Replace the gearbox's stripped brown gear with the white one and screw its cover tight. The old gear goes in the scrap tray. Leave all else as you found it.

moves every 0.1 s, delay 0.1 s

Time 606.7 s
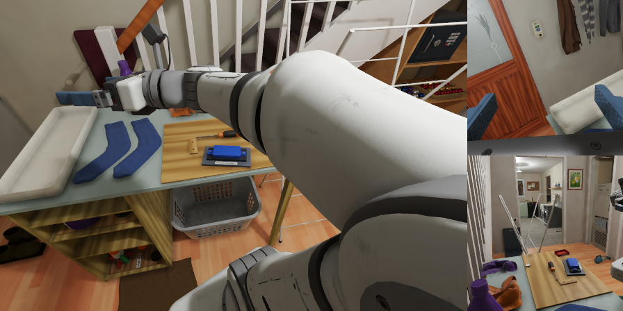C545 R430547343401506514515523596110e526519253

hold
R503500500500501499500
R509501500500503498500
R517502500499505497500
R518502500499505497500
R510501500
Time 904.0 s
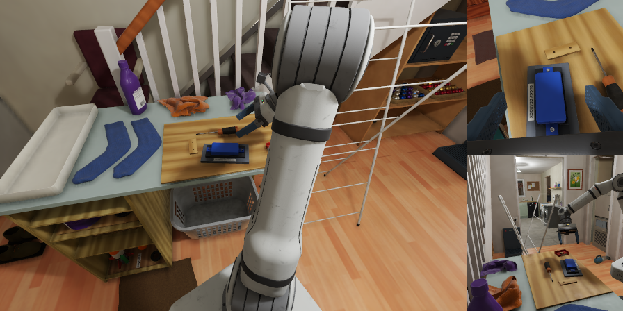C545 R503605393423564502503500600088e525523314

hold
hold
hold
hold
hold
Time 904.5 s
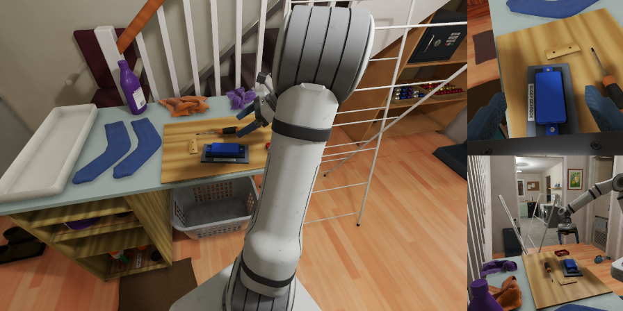C545 R503605393423564502503500600088e525523314

done
